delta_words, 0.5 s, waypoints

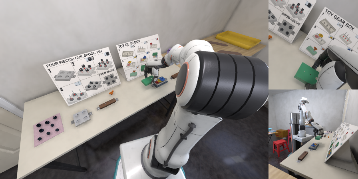R 116 533 575, -8 99 -6, -55 0 83, 31, tips 21 30 177, 21 102 178, 9 64 89, -15 61 80, -31 59 72. Base. Head -15 49. Camera 622, 0 75 66, 100 0 0

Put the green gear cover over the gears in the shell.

R right 86 up 1 away 54 cw 1 tipright 1 close 15t501508499i502493498m500499501r500501500l501500500 B500499500
